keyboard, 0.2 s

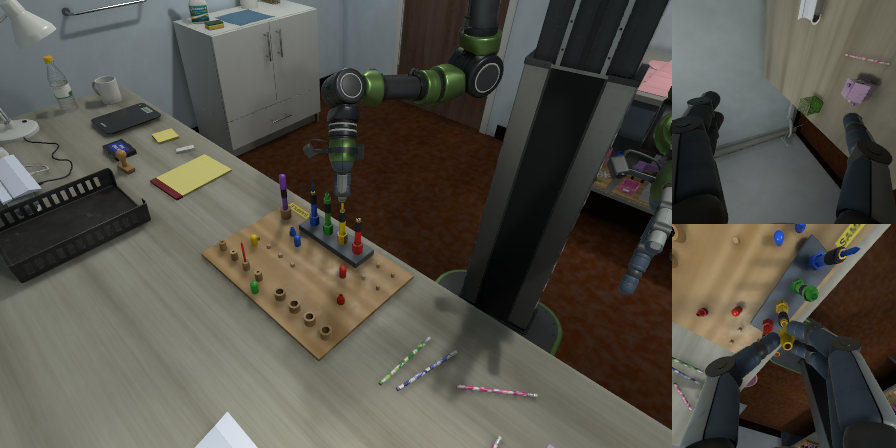R 10 590 802, 0 100 5, 2 -5 100, 7, tips 0 -12 145, 12 11 147, -12 12 147. L 366 369 352, -52 51 -69, 31 86 41, 126, tips 0 75 145, 12 -74 147, -12 -74 147. Base. Camera 775, 0 65 76, 100 1 0

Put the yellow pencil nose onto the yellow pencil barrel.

R> f3 x7
